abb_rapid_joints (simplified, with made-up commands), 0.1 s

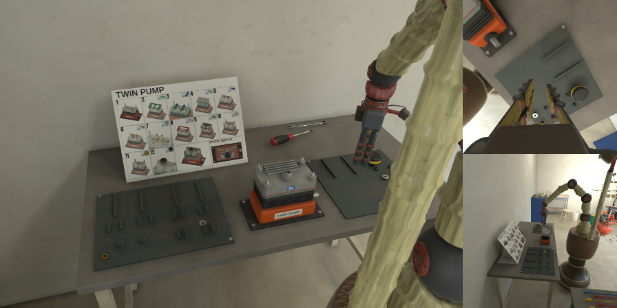R joints 13 10 32 94 1 45 -78, 558 -120 921, 0 1 -100, 90 -44 -1, 28. Torso joints 175. Base. Camera -275 417 1582, 80 -12 -59, -15 -99 0
MoveAbsJ [13.2,9.7,32.1,93.5,0.8,44.6,-77.8], v10, fine, tool0;
g_MoveTo 27.7;
Set_torso [175.1];
Set_base [0.0,0.0,0.0];

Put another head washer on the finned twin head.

MoveAbsJ [17.7,13.4,32.4,90.7,0.1,43.0,-75.7], v300, fine, tool0;
Set_base [0.1,-0.1,0.0];
